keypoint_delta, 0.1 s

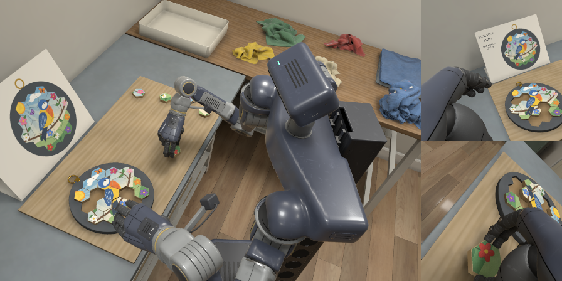R -2 1049 908, 1 100 1, -34 1 -94, 44, tips 15 15 124, 24 74 126, 7 74 126, -10 41 59, -22 40 53. L -39 738 429, 1 87 50, 89 21 -39, 96, tips 15 12 123, 21 -106 124, 4 -106 125, -13 -107 122, -28 -104 102. Base. Camera 1122, 10 73 67, 99 -13 0

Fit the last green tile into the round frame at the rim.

R472499441494501486503500513t500508499i500496500m500497498r500501499l500500500 L500500500 B500500500
